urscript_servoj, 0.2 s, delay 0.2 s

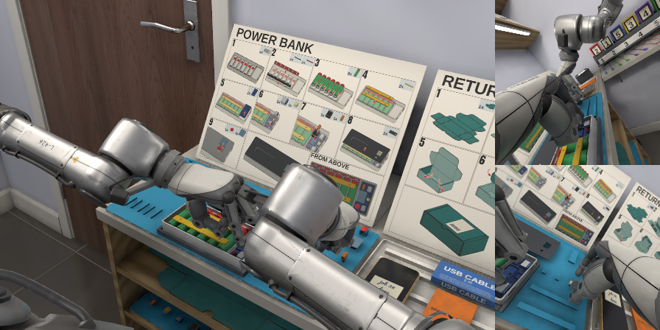R joints 53 61 -71 124 28 -67 88, 621 -183 40, 6 12 -99, 100 1 6, 3, tips 17 37 122, 19 65 124, 6 47 80, -11 44 71. L joints 55 44 -76 116 32 -19 34, 558 -77 57, 15 -47 -87, -27 83 -49, 0, tips 22 -47 87, 19 -50 134, 6 -47 80, -11 -43 72. Torso joints 651. Base. Camera 65 -489 604, 66 53 -53, 63 -78 0
servoj([0.9255, 1.0674, -1.2420, 2.1679, 0.4892, -1.1679, 1.5287]) # right
rq_move(247) # right
set_thumb([0.017, 0.037, 0.122]) # right
set_index([0.019, 0.065, 0.124]) # right
set_middle([0.006, 0.047, 0.080]) # right
set_ring([-0.011, 0.044, 0.071]) # right
servoj([0.9666, 0.7625, -1.3302, 2.0196, 0.5512, -0.3379, 0.5942]) # left
rq_move(255) # left
set_thumb([0.022, -0.047, 0.087]) # left
set_index([0.019, -0.050, 0.134]) # left
set_middle([0.006, -0.047, 0.080]) # left
set_ring([-0.011, -0.043, 0.072]) # left
set_torso([0.651])
set_base([0.000, 0.000, 0.0000])

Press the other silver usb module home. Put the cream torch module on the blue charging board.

servoj([0.9269, 1.0640, -1.2413, 2.1653, 0.4895, -1.1693, 1.5293]) # right
rq_move(248) # right
servoj([0.9691, 0.7641, -1.3317, 2.0186, 0.5536, -0.3353, 0.5938]) # left
set_index([0.018, -0.051, 0.135]) # left
set_ring([-0.011, -0.043, 0.071]) # left
set_base([0.000, 0.000, 0.0003])
